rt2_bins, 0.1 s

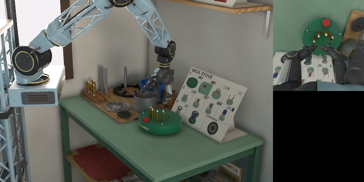R 665 169 972, -3 6 -100, -53 85 6, 16, tips 0 -21 175, 30 121 160, 0 18 177, -30 122 159. Base. Camera 386 -1726 1717, 7 94 -34, 100 -8 1

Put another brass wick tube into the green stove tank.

0 117 141 135 126 127 134 226 128 128 128 128 128 128 128 128 128 128 128 128 128 128 128
